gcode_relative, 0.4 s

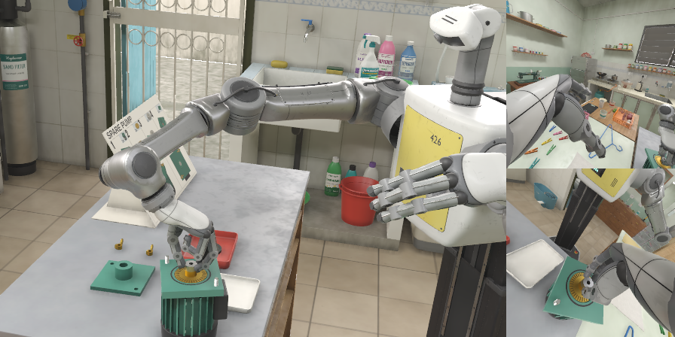R 630 10 174, 1 -1 -100, -95 30 -1, 17, tips 16 33 134, 26 67 135, 6 66 135, -11 46 60. L 434 415 489, 53 -58 -62, -84 -43 -32, 104, tips 9 10 133, 25 -112 135, 7 -113 135, -11 -113 131. Base. Camera 855 1054 818, -29 -88 -38, -96 29 6

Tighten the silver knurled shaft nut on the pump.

T1 G91 G1 X-0.2 Y0.0 Z0.0 A-0.2 B0.1 C-6.3 S2.4
T1 M100 (thumb) -1.6 -2.5 1.6
T1 M100 (index) -0.2 1.6 0.8
T1 M100 (middle) 0.5 1.4 0.0
T2 G91 G1 X-0.1 Y0.4 Z-0.1
